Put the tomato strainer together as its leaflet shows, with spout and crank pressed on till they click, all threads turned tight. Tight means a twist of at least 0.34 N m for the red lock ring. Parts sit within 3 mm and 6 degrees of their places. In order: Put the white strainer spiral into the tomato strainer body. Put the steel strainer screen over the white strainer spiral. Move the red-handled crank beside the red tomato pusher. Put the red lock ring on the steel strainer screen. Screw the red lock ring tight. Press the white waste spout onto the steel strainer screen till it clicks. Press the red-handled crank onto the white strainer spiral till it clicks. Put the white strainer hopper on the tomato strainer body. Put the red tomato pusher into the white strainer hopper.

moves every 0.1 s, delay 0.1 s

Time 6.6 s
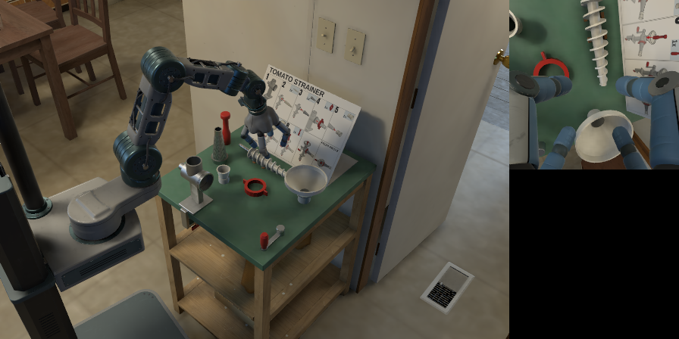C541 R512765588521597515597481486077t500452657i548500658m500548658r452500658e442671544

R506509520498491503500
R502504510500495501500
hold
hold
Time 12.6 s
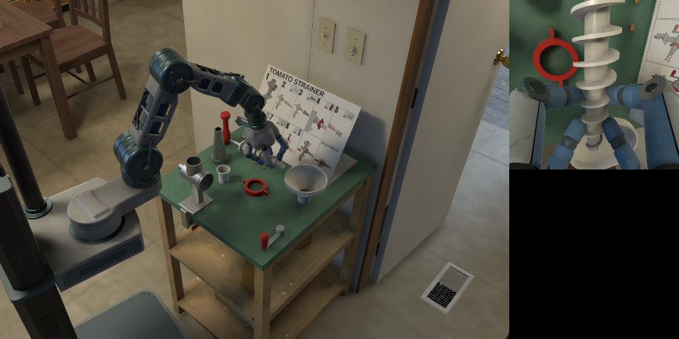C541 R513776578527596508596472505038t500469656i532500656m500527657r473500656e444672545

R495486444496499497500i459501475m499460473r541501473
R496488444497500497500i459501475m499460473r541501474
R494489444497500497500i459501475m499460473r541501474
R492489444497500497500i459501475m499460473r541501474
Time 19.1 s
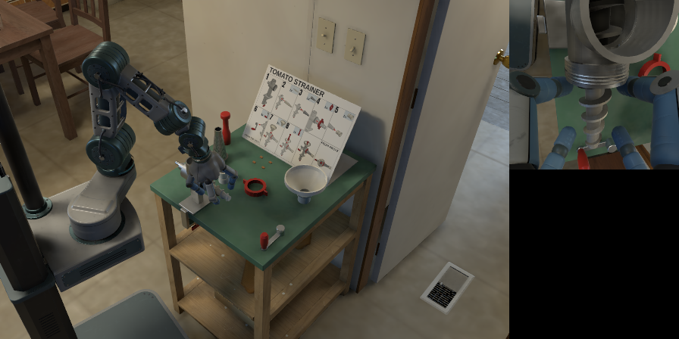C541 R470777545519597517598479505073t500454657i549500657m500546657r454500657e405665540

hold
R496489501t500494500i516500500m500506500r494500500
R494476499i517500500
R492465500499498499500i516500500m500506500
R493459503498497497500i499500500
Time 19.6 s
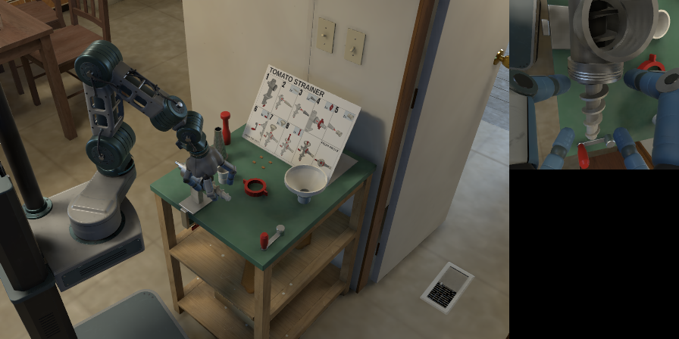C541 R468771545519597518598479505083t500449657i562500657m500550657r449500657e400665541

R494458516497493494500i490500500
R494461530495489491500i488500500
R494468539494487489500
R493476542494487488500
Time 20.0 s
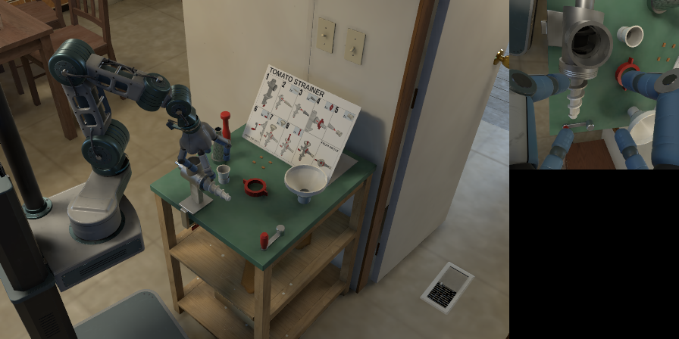C541 R465754553528595515594470518085t500448657i555500657m500552657r448500657e383665544

R492487542493487487500
R491496543493486487500e484497491
R490505542494486487500
R488511541494486487500
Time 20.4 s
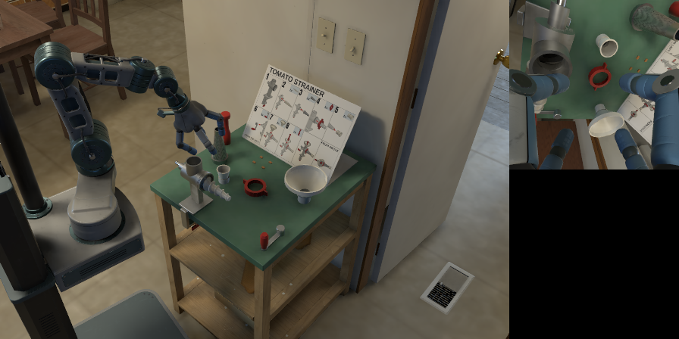C541 R462749571542590513581457539085t500448657i553500657m500552657r448500657e372665539

R489516541493486487500
R489519541493486487500
R489521540494486487500
R491522539494486487500
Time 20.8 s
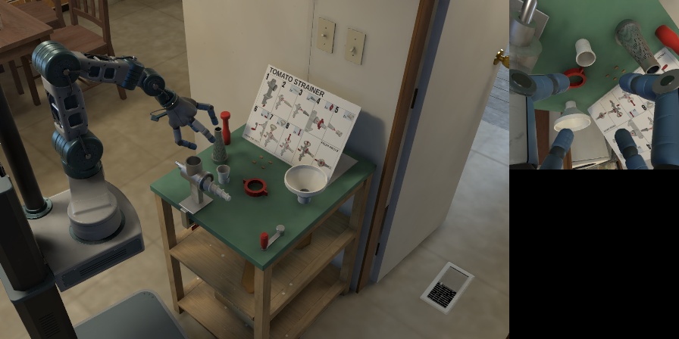C541 R458756589555582514562448559085t500448657i553500657m500552657r448500657e373665541

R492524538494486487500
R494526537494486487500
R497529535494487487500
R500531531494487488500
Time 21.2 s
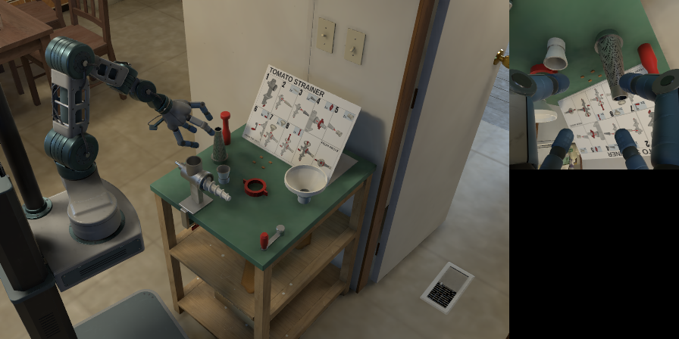C541 R455766605566572520538445574086t500448657i553500657m500552657r448500657e378667553

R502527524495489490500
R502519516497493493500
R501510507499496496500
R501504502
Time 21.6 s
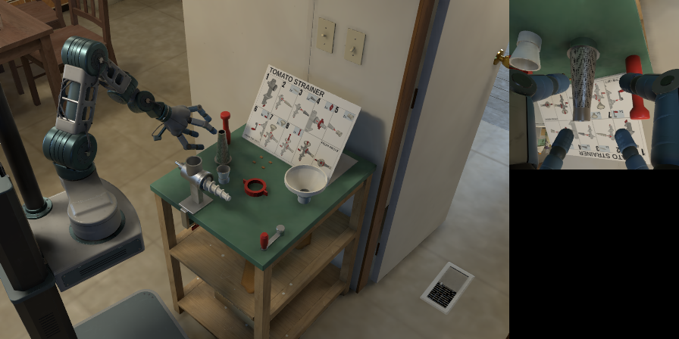C541 R455775615572565525521446582085t500448657i553500657m500552657r448500657e383674569

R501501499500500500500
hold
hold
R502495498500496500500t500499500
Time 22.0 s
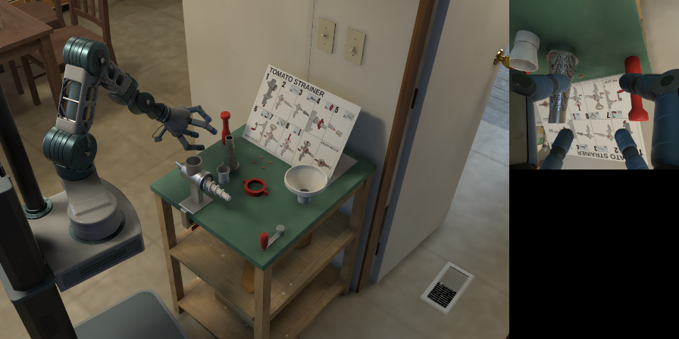C541 R455776615572564525520446582085t500448657i553500657m500552657r448500657e383675570

R504490496500491500500
R507486493500486501500
R509484491500483501500e507484465
R512484491500481501500e506488465
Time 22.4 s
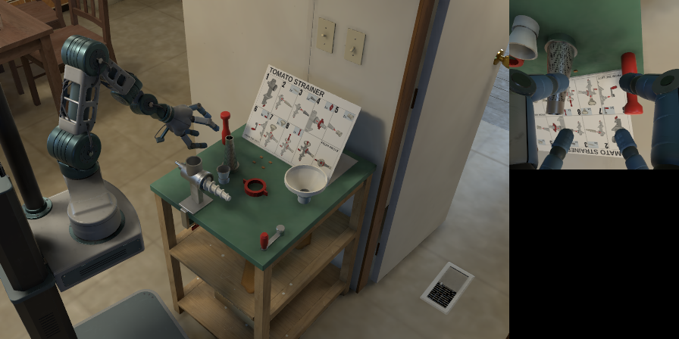C541 R457771613568565535508446584086t500447657i553500657m500552657r448500657e385671563

R513484491500480500500e508491469
R515485492500480500500e513494475
R517486492501480501500e517498481
R517487492501479501500e520500486
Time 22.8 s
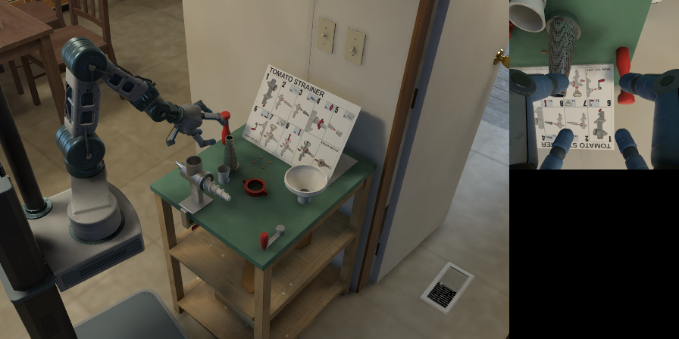C541 R463765610555565552484447583086t500447657i553500657m500552657r448500657e388667551

R517487492501479500500e527503490
R518491491501479500500
R519494491501479500500
R517497489501479501500
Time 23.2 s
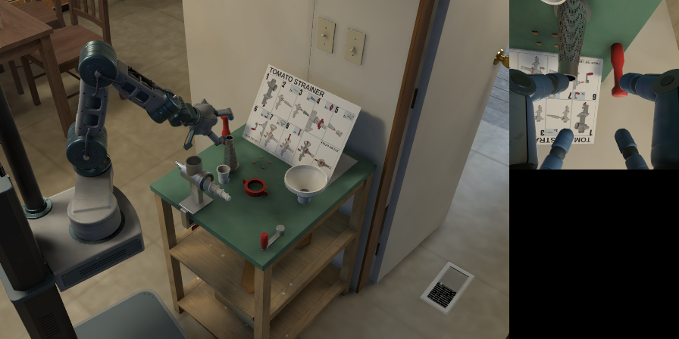C541 R469760607538565566461447575086t500447657i553500657m500552657r448500657e398668546

R516501487500480501500
R514508485500480500500
R512516484501480500500
R510526481501480501500
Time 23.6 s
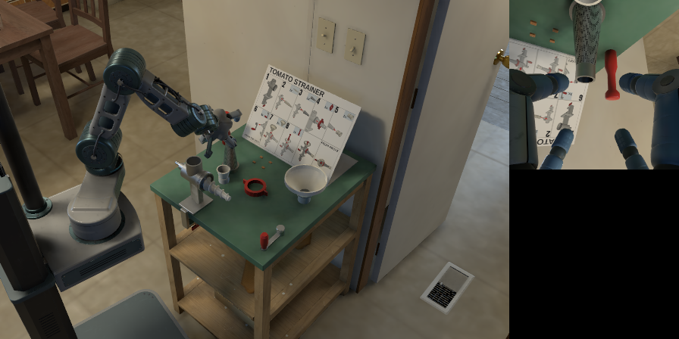C541 R475762602517565574441447561086t500447657i553500657m500552657r448500657e416671542

R508532479501481501500
R506528482500485501500
R503520488500490500500
R501510494500495500500
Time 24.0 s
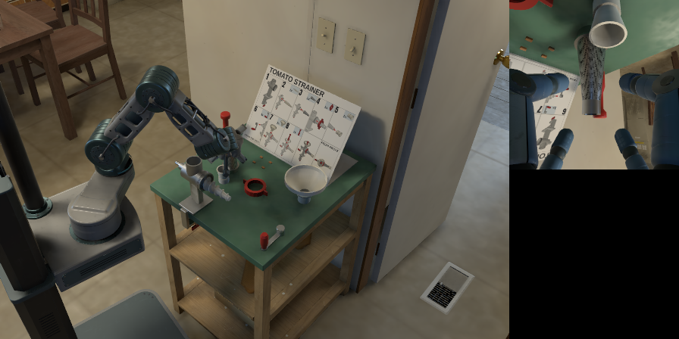C541 R478774594498565576428446544086t500447657i553500657m500552657r448500657e437680536

hold
hold
R500500500
R500502502t500501500i499500500m500499500r501500500
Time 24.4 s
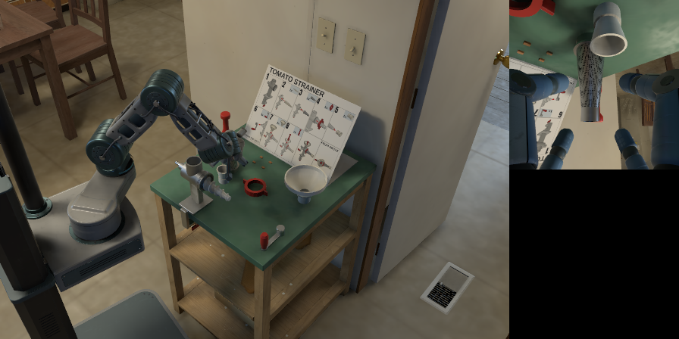C541 R478775593496565576427446542086t500447657i553500657m500552657r448500657e440682535

R501509510m500500501r500500501
R501517520
R502524529r499500500
R501527532
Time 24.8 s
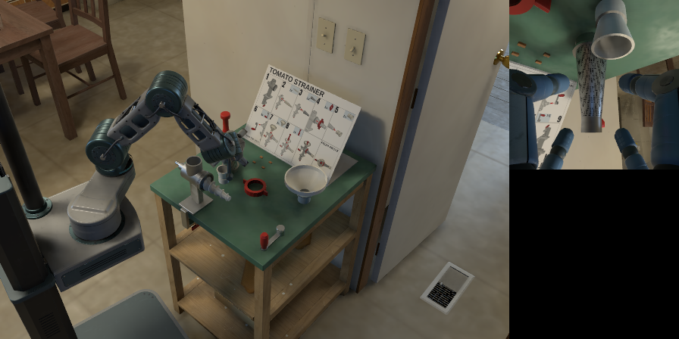C541 R478780599495565576427446542086t500448657i552500657m500552658r448500658e442684537

R500523528500500499500m500500499
R500517520
R500508510
R500502503
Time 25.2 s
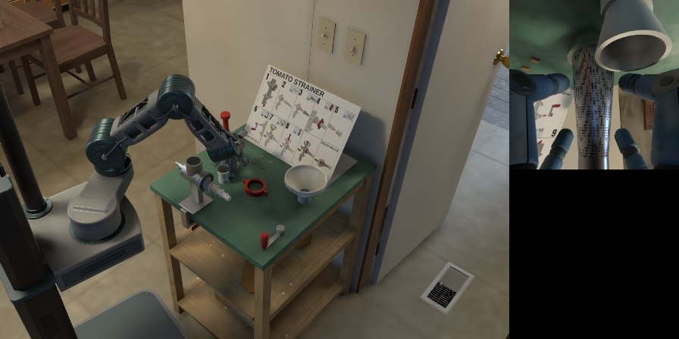C541 R478789610495565576427446541085t500448657i552500657m500552657r447500657e447691544

hold
hold
Rt500511500i489500500
hold
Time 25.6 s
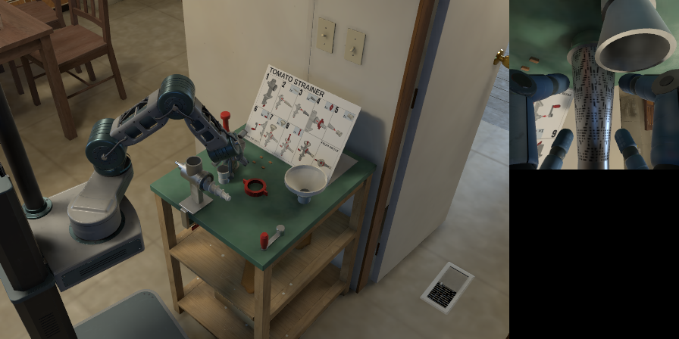C541 R478789610496565576427446542085t500448657i552500657m500552657r447500657e447692544

R500500500i489500500
Rt500504500i491500500
Rt500504500i489500500
Rt500505500i489500500
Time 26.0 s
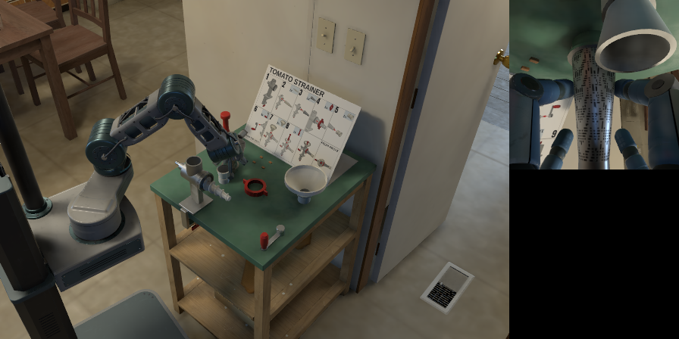C541 R478789610496565576427446542076t500458658i542500658m500552657r447500657e447692544

Rt500506500i488500499
Rt500508499i485500497
Rt500508498i484500495
Rt500509497
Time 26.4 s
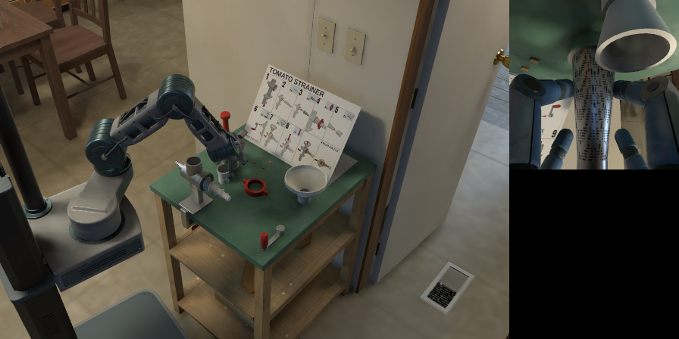C541 R478789610496565576427446542075t500458658i539500659m500552657r447500657e447692544

hold
hold
R500487500
R500475500
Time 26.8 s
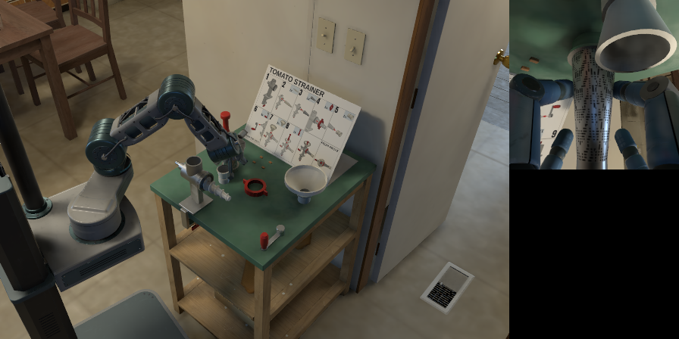C541 R478789610496565576427446542075t500458658i539500659m500552657r447500657e447692544

R500470500
R500472500
R500483500
R500494500
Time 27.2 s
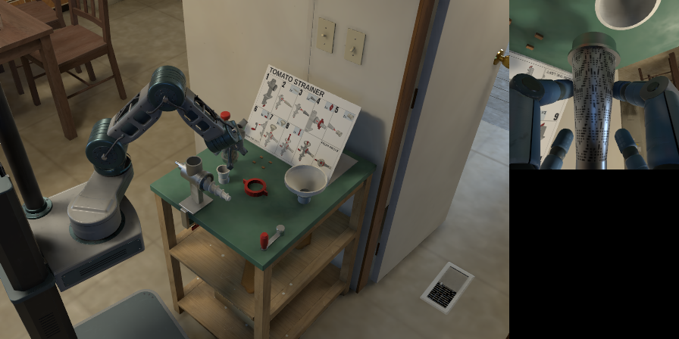C541 R478777610496565576427446542075t500458658i539500659m500552657r447500657e442685544

hold
hold
R503497498499503503500
R507495497497506506500
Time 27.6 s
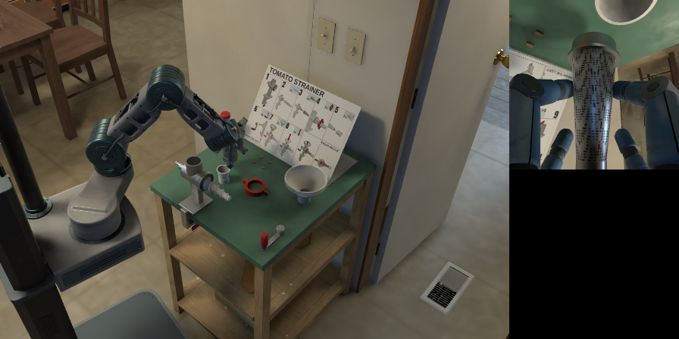C541 R478777610496565576427446542075t500458658i539500659m500552657r447500657e441684544

R511492496496509509500
R514491495495512512500
R514490492494513513500
R513491489493513513500
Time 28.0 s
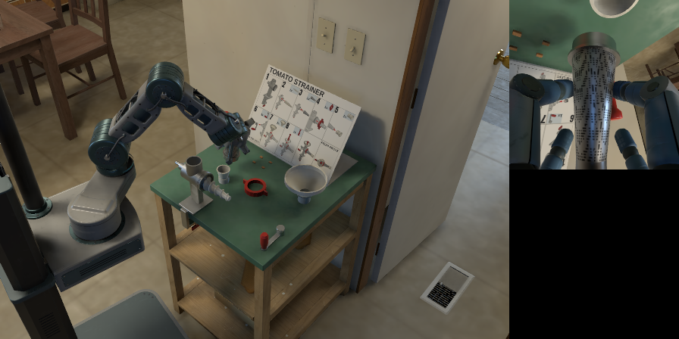C541 R483773608497569572443439556075t500458658i539500659m500552657r447500657e441682544

R512491485494513512500
R511492482494513513500
R510493478494513513500
R510495476494513513500
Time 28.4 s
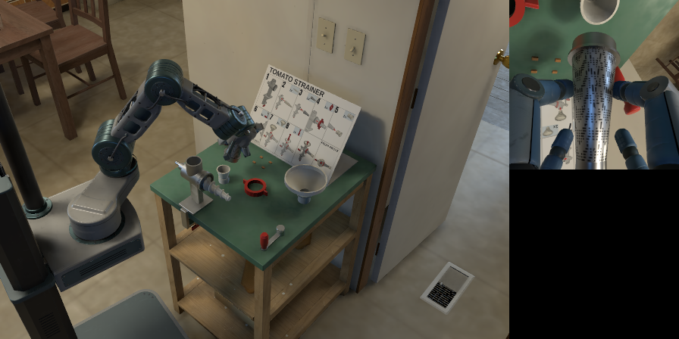C541 R488770601497575566468437570075t500458658i539500659m500552657r447500657e440679543

R508495475494513513500
R507495475494513513500
R507496474493513513500
R507496473493513513500
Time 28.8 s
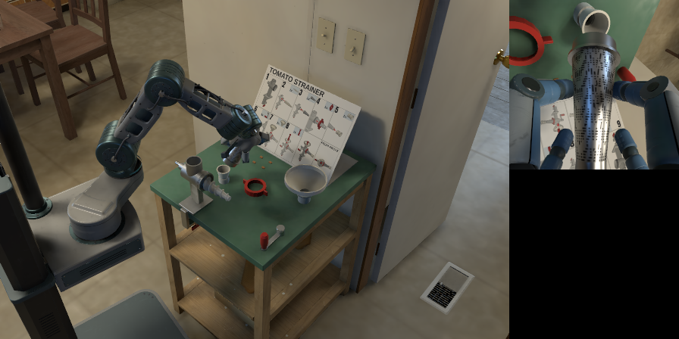C541 R491768590494580560495440580075t500458658i539500659m500552657r447500657e442677539

R507496473494513513500
R506496473494513513500
R506497473494513513500
R506497473494512513500
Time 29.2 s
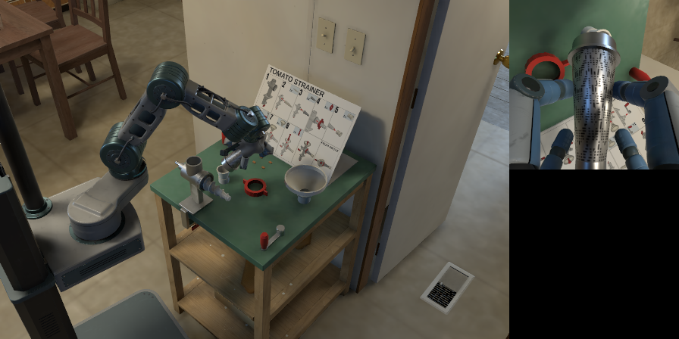C541 R494767578490584554522449583075t500458658i539500659m500552657r447500657e444677535

R506497473494512514500
R506497472494513514500
R505498472494513513500
R505497472494513513500
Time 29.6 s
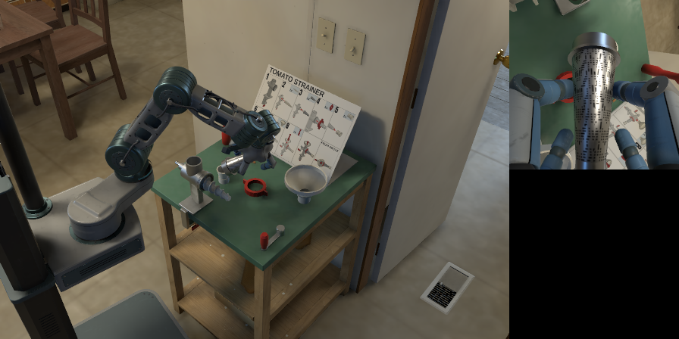C541 R496766567483586548547464581075t500458658i539500659m500552657r447500657e449677530

R505498472494513513500
R506499471494513513500
R505500471494513513500
R506500471494513513500
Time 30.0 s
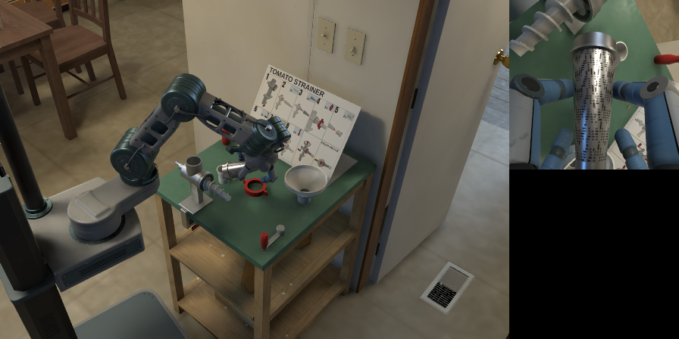C541 R498765554475586545567482572075t500458658i539500659m500552657r447500657e456679523

R505501471494513513500
R506502470494513513500
R505504470494513514500
R505506469494513514500
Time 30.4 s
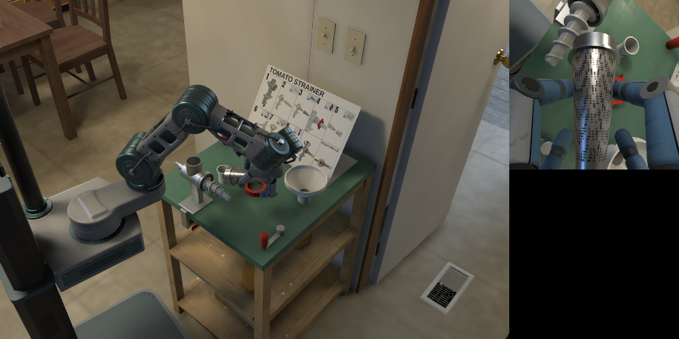C541 R501765542468585542581502558075t500458658i539500659m500552657r447500657e463681514

R505508469494513513500
R504511470494513513500
R503518470494514513500
R502524471495514513500
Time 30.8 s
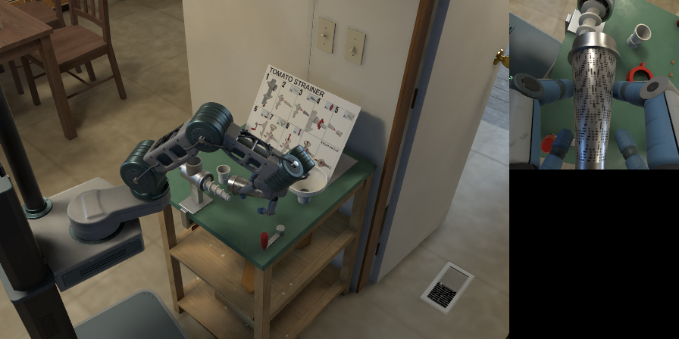C541 R502770529459581541588524540075t500458658i539500659m500552657r447500657e473686502

R498527477495512513500
R494527484495511511500
R486521498497508508500
R478512511499505506500e488499516
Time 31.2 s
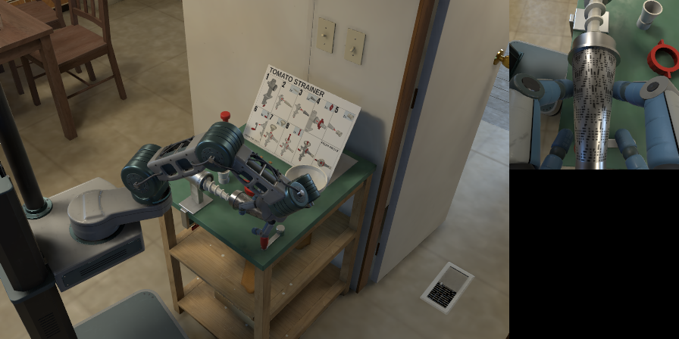C541 R501781520453577544588542522075t500458658i539500659m500552657r447500657e479694494

R473506521e483493526
R471503526500500502500
R471500527
R472499525501500502500
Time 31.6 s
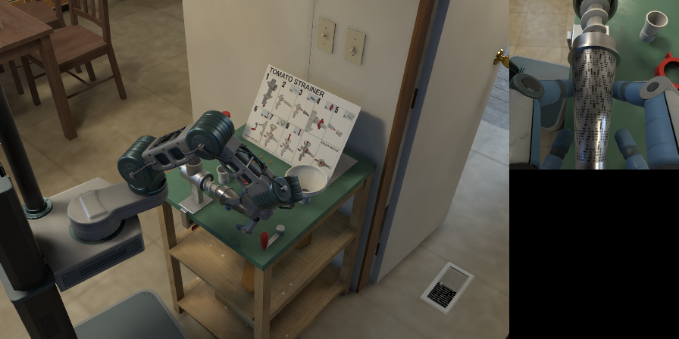C541 R489784529450574546587546520075t500458658i539500659m500552657r447500657e473692502

R476500523
R481500518
R489500510501499501500
hold
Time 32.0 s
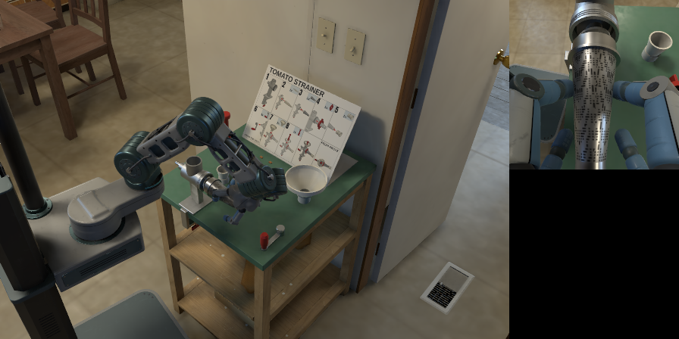C541 R480784538449573546586547520075t500458658i539500659m500552657r447500657e467687510

R500500499500500500500
hold
hold
hold
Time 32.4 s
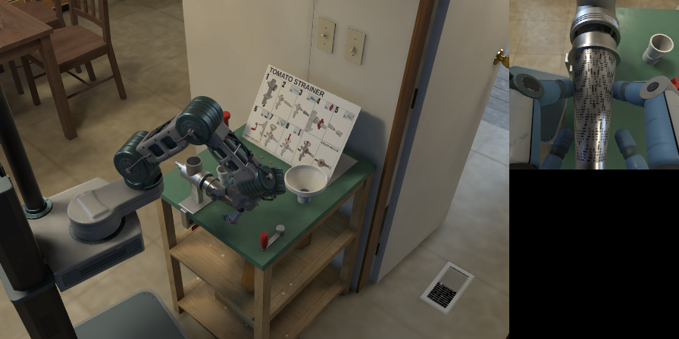C541 R479784538449573546586547520075t500458658i539500659m500552657r447500657e466687510

R499499502
R497498504500499501500
R497498504
R497499503501500500500
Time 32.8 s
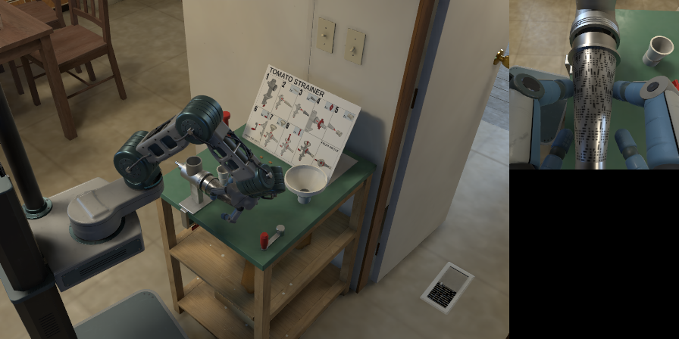C541 R478783539448572546585548521075t500458658i539500659m500552657r447500657e466687511

R497500503501500500500
R497501502
R499502502
R499501501
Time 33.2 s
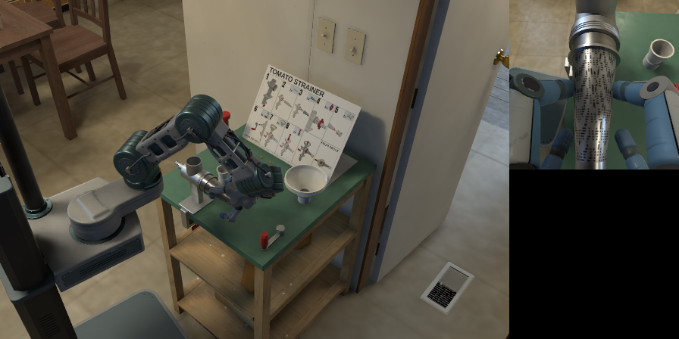C541 R477784540448572546585548521075t500458658i539500659m500552657r447500657e466687512

hold
R498499501499500499500
R498498502
R498498502499500499500
